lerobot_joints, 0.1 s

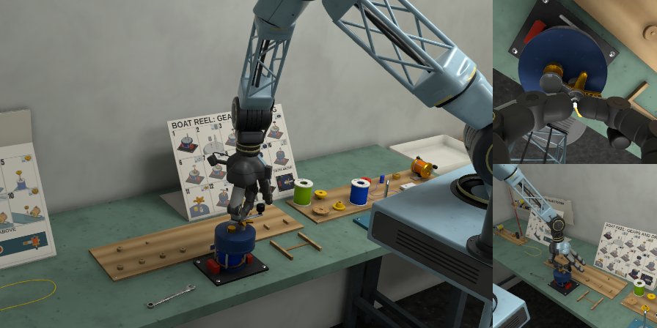R joints -41 48 -32 116 52 30 33, 615 150 138, 0 1 -100, 46 -89 -1, 3, tips 0 -14 158, 30 115 165, 0 12 160, -30 113 166. Torso joints 724. Base. Camera -475 1153 926, 68 -62 -40, -65 -75 7
{"j1.pos": -40.6, "j2.pos": 48.4, "j3.pos": -31.6, "j4.pos": 116.3, "j5.pos": 52.1, "j6.pos": 30.3, "j7.pos": 33.0, "grip.pos": 2, "thumb_x.pos": 0.0, "thumb_y.pos": -13.9, "thumb_z.pos": 157.6, "index_x.pos": 30.3, "index_y.pos": 115.4, "index_z.pos": 164.6, "middle_x.pos": 0.0, "middle_y.pos": 12.4, "middle_z.pos": 160.0, "ring_x.pos": -30.3, "ring_y.pos": 113.5, "ring_z.pos": 166.4, "t1.pos": 723.6, "forward.pos": 0.0, "left.pos": 0.0, "turn_left.pos": 0.0}

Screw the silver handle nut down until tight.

{"j1.pos": -39.3, "j2.pos": 47.9, "j3.pos": -30.0, "j4.pos": 116.3, "j5.pos": 50.0, "j6.pos": 29.4, "j7.pos": 27.7, "grip.pos": 3, "thumb_x.pos": 0.0, "thumb_y.pos": -15.0, "thumb_z.pos": 157.7, "index_x.pos": 30.3, "index_y.pos": 118.2, "index_z.pos": 162.0, "middle_x.pos": 0.0, "middle_y.pos": 13.2, "middle_z.pos": 159.8, "ring_x.pos": -30.3, "ring_y.pos": 115.5, "ring_z.pos": 164.3, "t1.pos": 723.7, "forward.pos": -0.1, "left.pos": 0.0, "turn_left.pos": 0.0}
